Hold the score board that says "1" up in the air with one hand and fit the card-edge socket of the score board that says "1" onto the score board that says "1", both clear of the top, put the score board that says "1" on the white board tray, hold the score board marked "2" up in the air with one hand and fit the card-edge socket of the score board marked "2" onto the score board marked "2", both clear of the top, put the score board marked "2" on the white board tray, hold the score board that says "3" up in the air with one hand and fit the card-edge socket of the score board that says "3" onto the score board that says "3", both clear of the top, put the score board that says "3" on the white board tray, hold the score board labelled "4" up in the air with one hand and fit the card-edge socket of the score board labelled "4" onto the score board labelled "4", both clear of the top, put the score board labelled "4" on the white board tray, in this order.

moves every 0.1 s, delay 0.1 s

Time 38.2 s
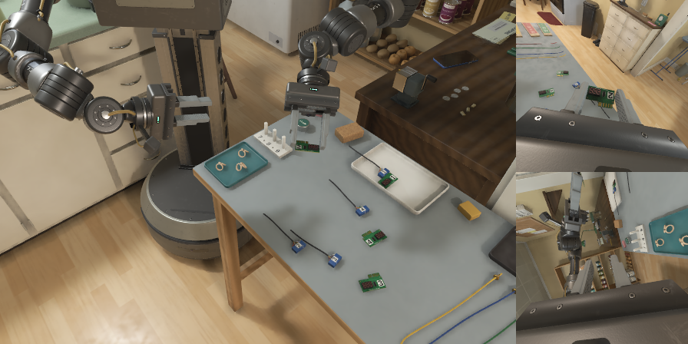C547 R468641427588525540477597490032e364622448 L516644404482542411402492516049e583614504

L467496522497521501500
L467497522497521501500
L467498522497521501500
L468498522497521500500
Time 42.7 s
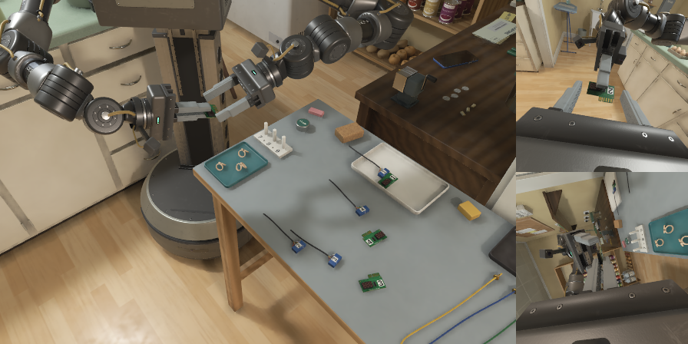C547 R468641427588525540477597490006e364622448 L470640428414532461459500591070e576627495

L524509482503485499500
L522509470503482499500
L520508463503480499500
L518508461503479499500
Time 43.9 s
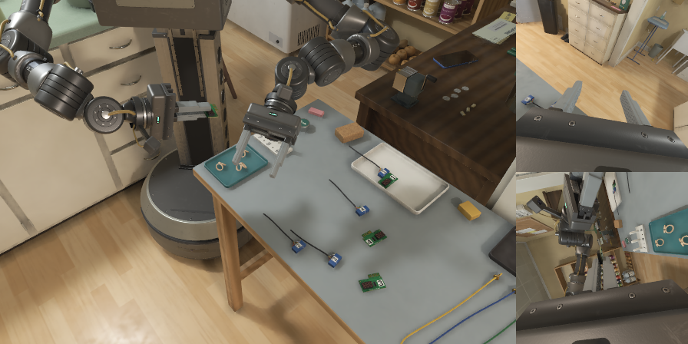C547 R468641427588525540477597490006e364622448 L493651388465542416407494535070e568637486

L516512464504479499500
L517513464504479499500
L517514466503479499500
L518516468503479499500
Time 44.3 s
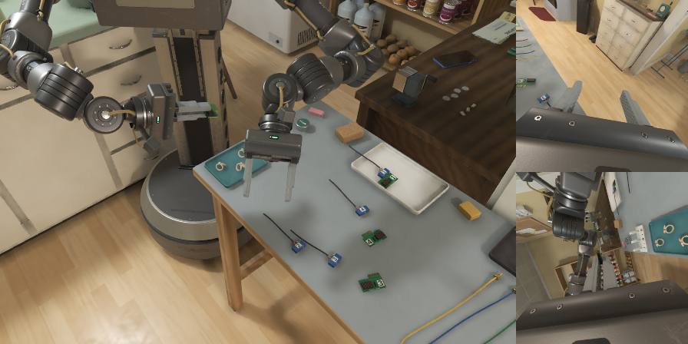C547 R468641427588525540477597490006e364622448 L500656372494547412400494503070e555644474

L520519472503479499500
L521523475503479499500
L522527485503479499500
L521531498503479499500
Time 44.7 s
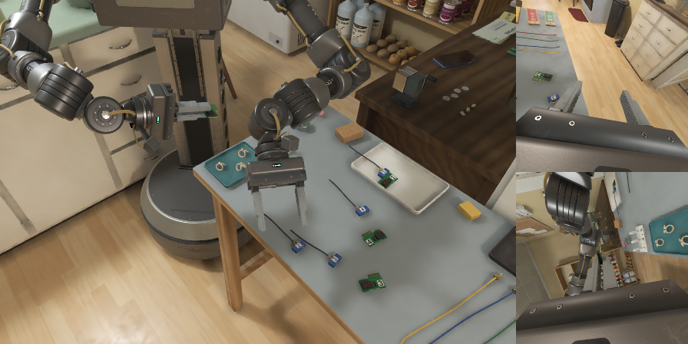C547 R468641427588525540477597490006e364622448 L508664363516550415403495478070e548646469

L519532512503480498500
L516531521504480499500
L512529523503481499500
L508526520503483499500
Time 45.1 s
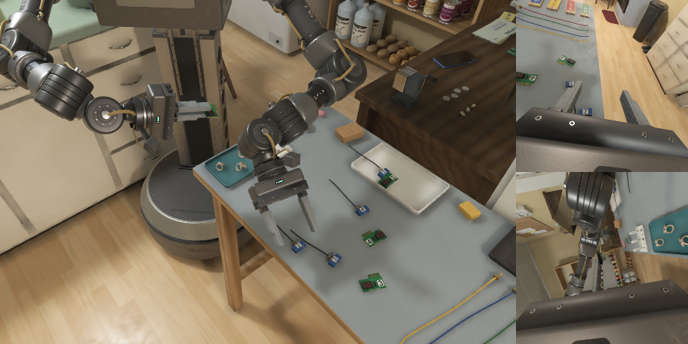C547 R468641427588525540477597490006e364622448 L516678369541554427414498449070e545647466

L505522515502486499500
L503518509502490499500
L501513504501494500500
hold
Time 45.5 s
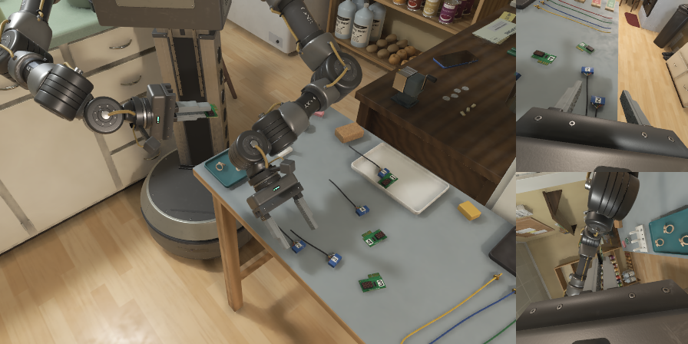C547 R468641427588525540477597490006e364622448 L517685373552555435422500438070e543647465

hold
hold
hold
L500504500500500499473
L500508500
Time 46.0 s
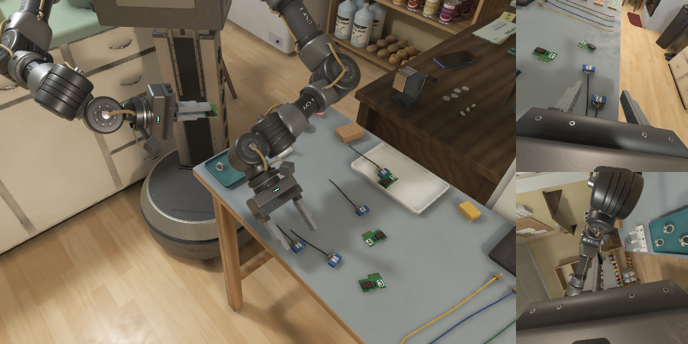C547 R468641427588525540477597490006e364622448 L517687373553555436423500437070e542647464

L500511500
L500511500
L500510500
L500508500
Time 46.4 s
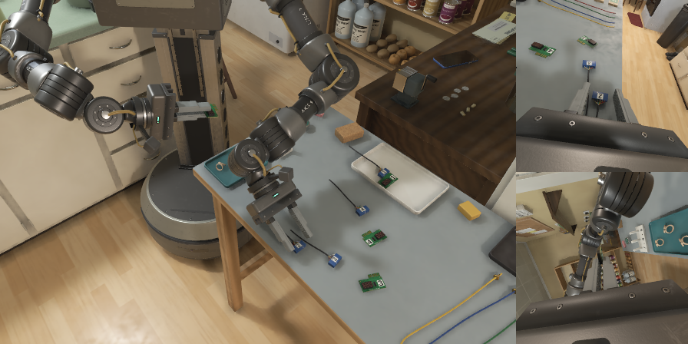C547 R468641427588525540477597490006e364622448 L517691373553555436423500437043e541647464

L500505500
L500503500
hold
hold
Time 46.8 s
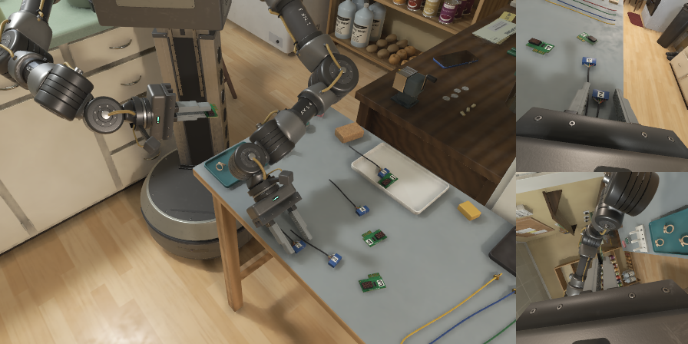C547 R468641427588525540477597490006e364622448 L517693372553555436423500437043e541647463

hold
L500500501500500500460
L500500501500500500460
L500500501500500500460
L500500500500500500468
hold
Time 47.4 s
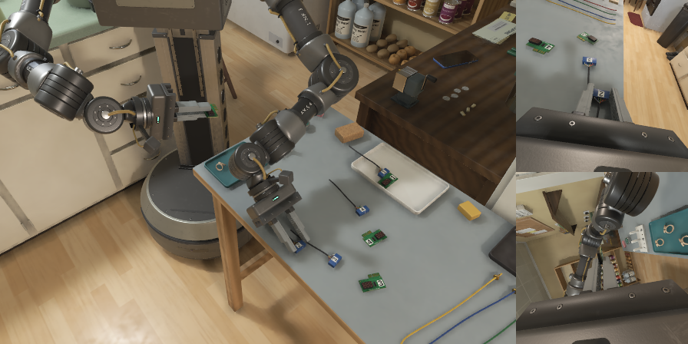C547 R468641427588525540477597490006e364622448 L517693373553555436423500437029e541647463

hold
L500494500
L500484500
L499473498500504500500
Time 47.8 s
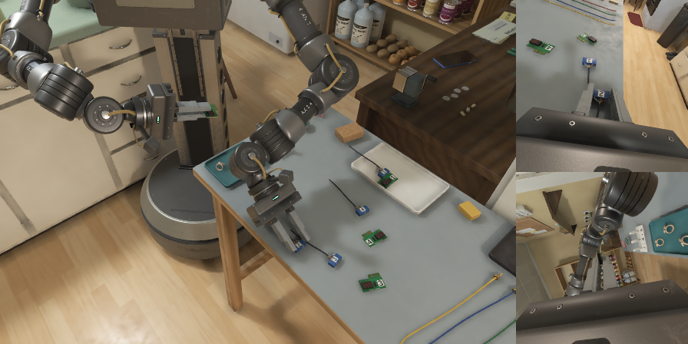C547 R468641427588525540477597490006e364622448 L517690373553555436423500437029e541647464

L496465495499510501500
L493460495497515501500
L490458498497519501500
L487460506497520501500
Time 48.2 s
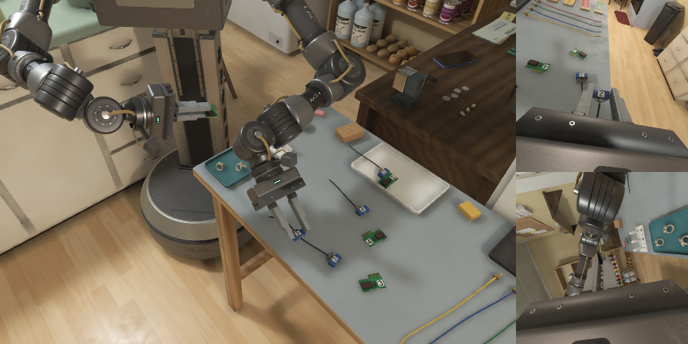C547 R468641427588525540477597490006e364622448 L515677371542554427414499449029e545646466

L484465516497521501500
L483471524496521501500e502529535
L483476528496521501500e492535535
L485480530496520501500e486533530
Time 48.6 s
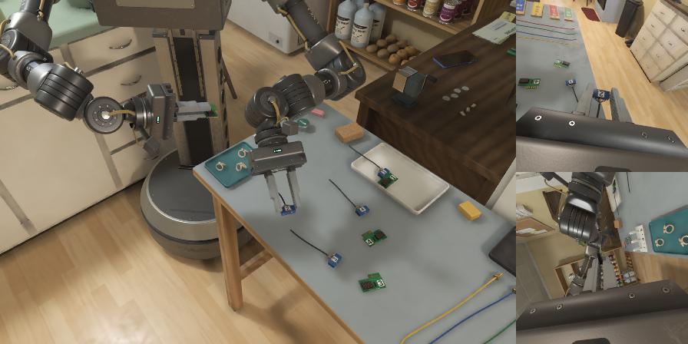C547 R468641427588525540477597490006e364622448 L508663380515551415402495480029e547658481

L486483530497520501500e494519522
L486487531497520501500e508503519
L485489531498521501500e521492518
L484490532498521501500
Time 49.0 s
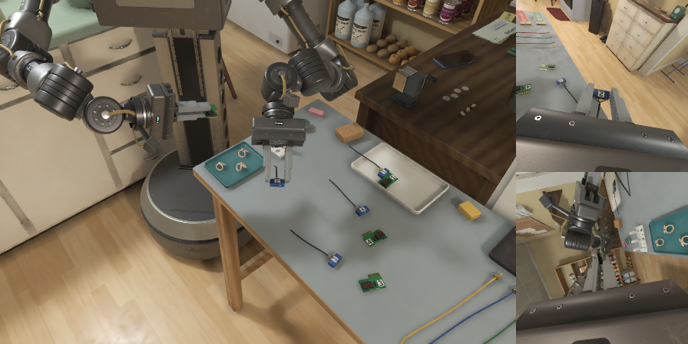C547 R468641427588525540477597490006e364622448 L503656392491546412400494507029e549661490

L485490531498521502500
L484491530497521502500
L484491530497521502500
L484491529497521501500
